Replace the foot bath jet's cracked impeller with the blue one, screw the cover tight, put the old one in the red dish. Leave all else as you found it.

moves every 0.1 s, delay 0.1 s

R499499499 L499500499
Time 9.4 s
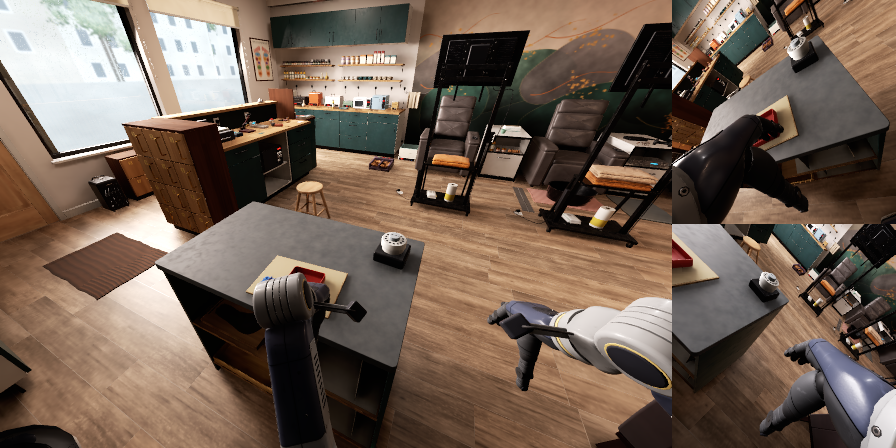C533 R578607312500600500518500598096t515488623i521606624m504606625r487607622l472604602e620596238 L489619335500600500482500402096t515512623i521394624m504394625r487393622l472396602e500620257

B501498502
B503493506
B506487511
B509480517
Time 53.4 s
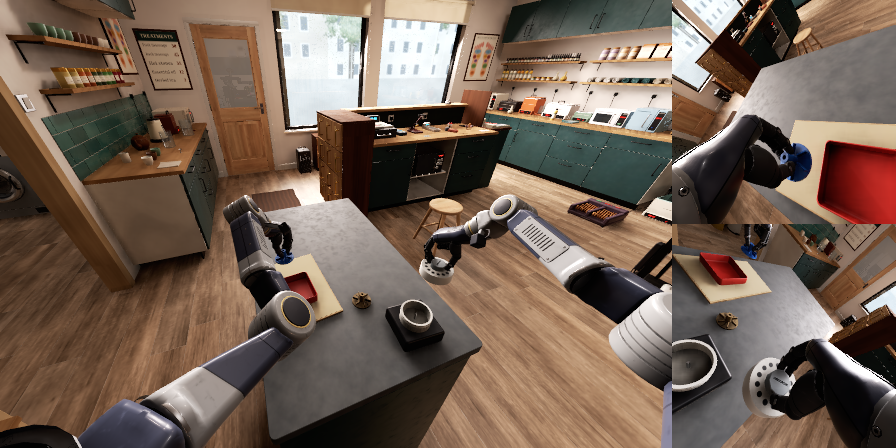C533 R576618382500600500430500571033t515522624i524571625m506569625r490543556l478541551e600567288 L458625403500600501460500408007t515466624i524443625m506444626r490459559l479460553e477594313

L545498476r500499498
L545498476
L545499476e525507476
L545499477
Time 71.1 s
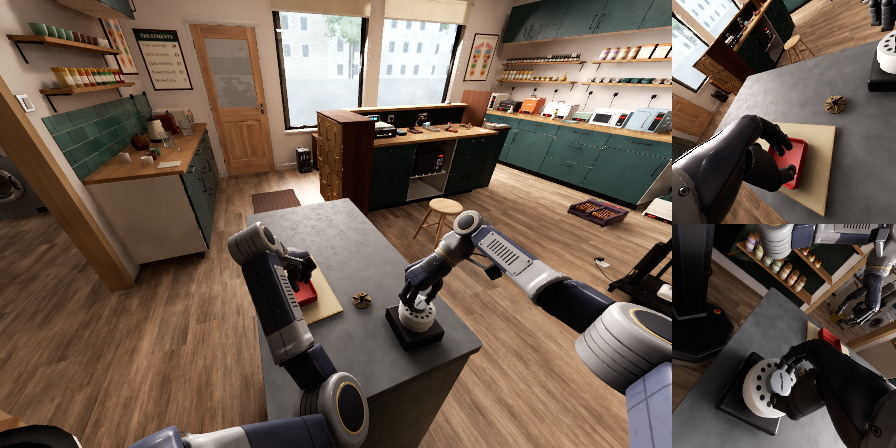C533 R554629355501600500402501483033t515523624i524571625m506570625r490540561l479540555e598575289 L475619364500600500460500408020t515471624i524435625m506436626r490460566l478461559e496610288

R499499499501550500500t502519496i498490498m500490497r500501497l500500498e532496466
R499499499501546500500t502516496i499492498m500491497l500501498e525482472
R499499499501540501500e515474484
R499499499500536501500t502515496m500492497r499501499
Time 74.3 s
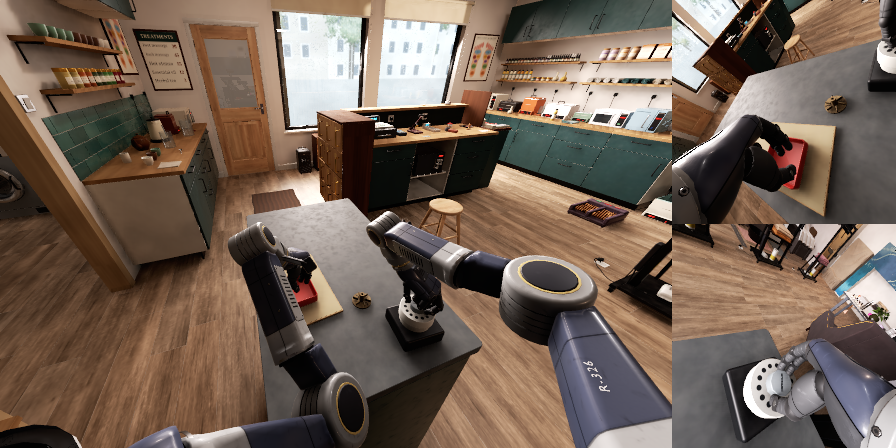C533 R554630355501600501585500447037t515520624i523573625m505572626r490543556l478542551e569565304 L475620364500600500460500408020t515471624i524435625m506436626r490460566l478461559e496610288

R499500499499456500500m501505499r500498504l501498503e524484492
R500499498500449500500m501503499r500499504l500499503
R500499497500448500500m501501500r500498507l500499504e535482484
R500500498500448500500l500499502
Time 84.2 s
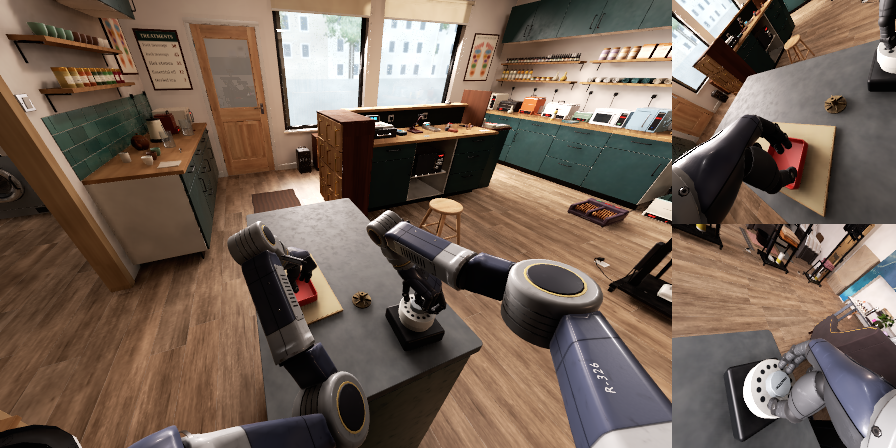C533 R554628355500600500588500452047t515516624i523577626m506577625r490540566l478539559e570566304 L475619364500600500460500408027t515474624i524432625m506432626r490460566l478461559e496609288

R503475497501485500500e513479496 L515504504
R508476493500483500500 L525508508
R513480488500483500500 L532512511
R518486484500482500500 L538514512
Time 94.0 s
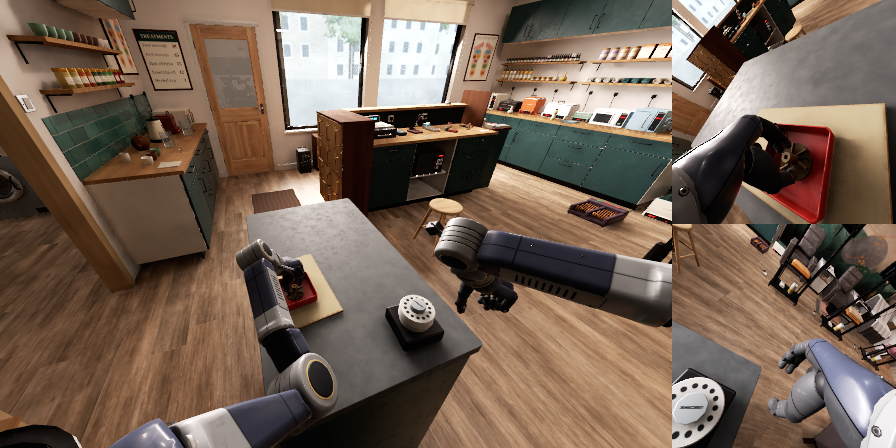C533 R576610338501600500597499525047t515516624i523577626m506577625r490540566l478539560e606544278 L465645385500600500460500408030t515475624i524431626m506431625r490459565l478460558e485613296

L496463492e506485509
L492462483l500501501e505489506
L488464475e503493504
L487469472e502494503
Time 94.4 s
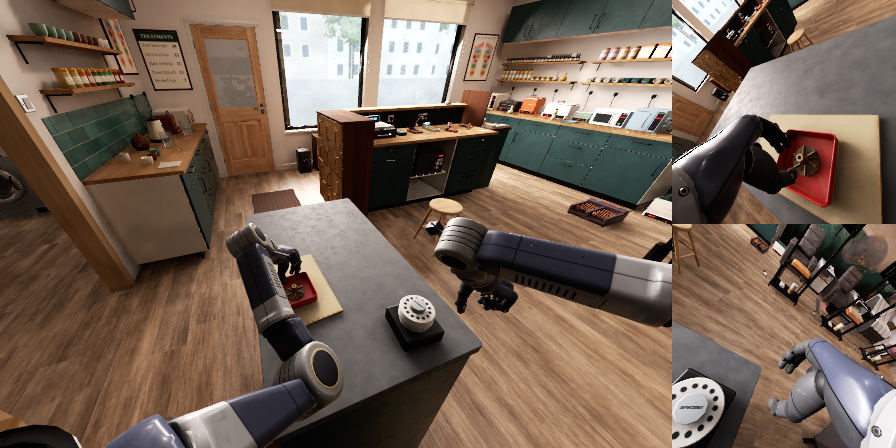C533 R576610338501600500597499525047t515516624i523577626m506577625r490540566l478539560e606544278 L463630381500600500460500408030t515475624i524431626m506431625r490460566l479461559e487608299

L487474473
L489480479
L492486486
L496493492
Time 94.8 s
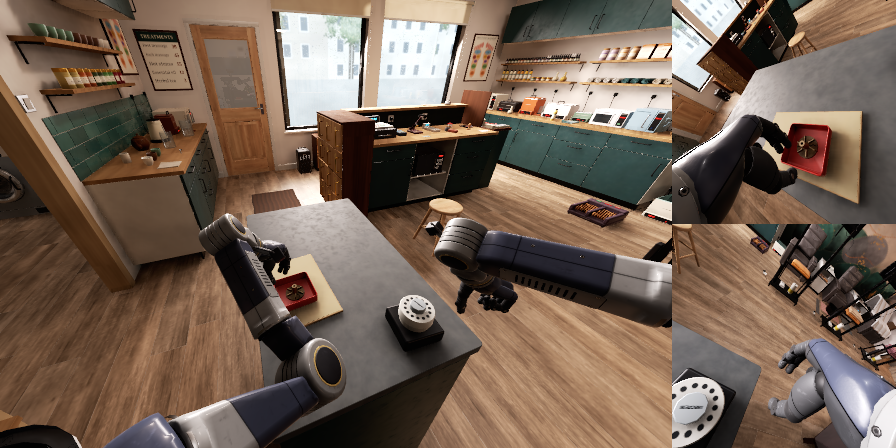C533 R576610338501600500597499525047t515516624i523577626m506577625r490540566l478539560e606544279 L458618371500600501460500408030t515475624i524431626m506431625r490460566l478461560e488606300

L498498497
hold
hold
hold
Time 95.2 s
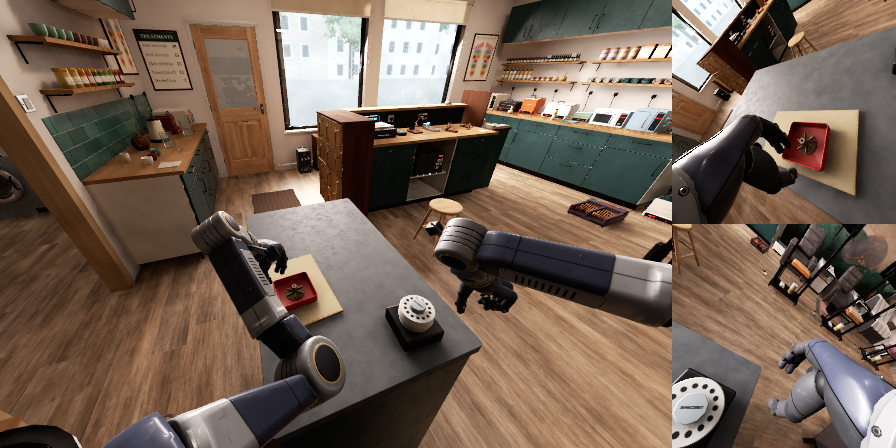C533 R576611338500600500597499525047t515516624i523577626m506577625r490540566l478539560e606544279 L457617369500600500460500408030t515475624i524431626m506431625r490460566l478461560e488606300

hold
hold
hold
hold
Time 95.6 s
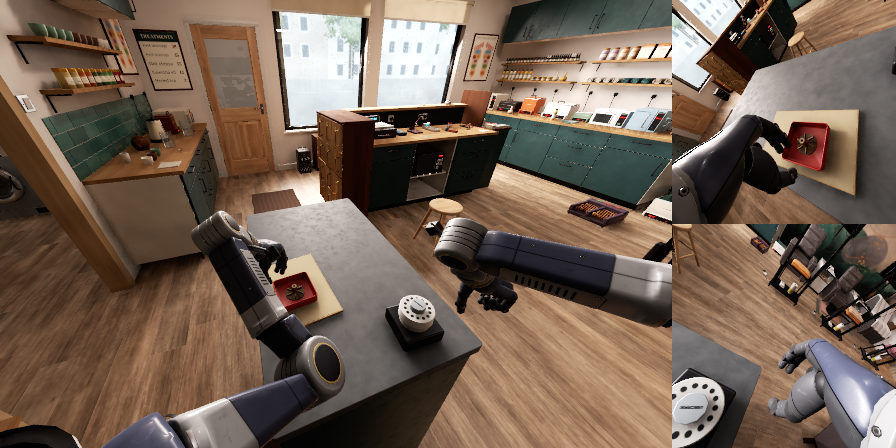C533 R576610338501600500597499525047t515516624i523577626m506577625r490540566l478539560e606544279 L457617369500600500460500408030t515475624i524431626m506431625r490460566l478461560e487606300

hold
hold
hold
hold
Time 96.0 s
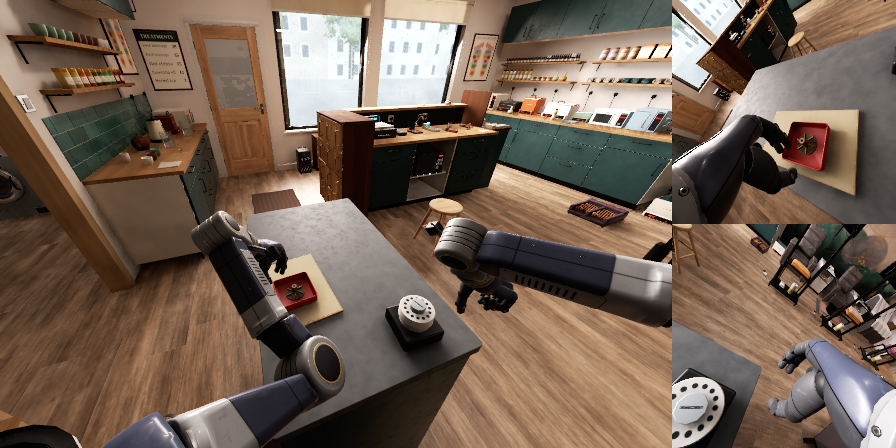C533 R576610338501600500597499525047t515516624i523577626m506577625r490540566l478539560e606544279 L457617369500600500460500408030t515475624i524431626m506431625r490460566l478461560e487606300

done
